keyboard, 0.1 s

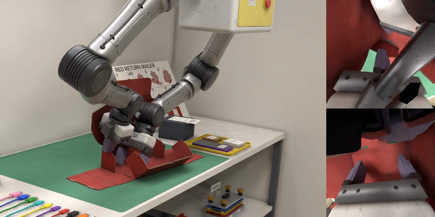R -73 523 1663, -32 87 -38, -77 0 64, 80. L -139 466 1640, -29 92 25, 71 38 -58, 0. Camera 546, 1 20 98, 100 -7 0

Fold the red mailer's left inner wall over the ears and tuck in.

R> d5 r10 w6 i2 l1
